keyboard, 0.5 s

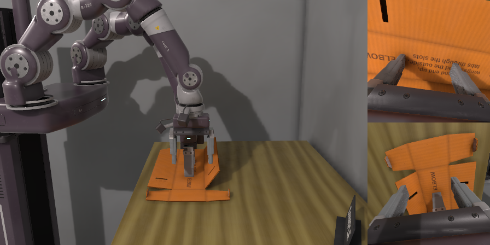R 15 337 907, 0 100 0, -100 0 5, 88. L 9 409 1030, 1 100 0, 5 0 100, 93. Base. Camera 424, -1 25 97, 100 3 0

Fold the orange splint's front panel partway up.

R> a69 f30 w4 x5
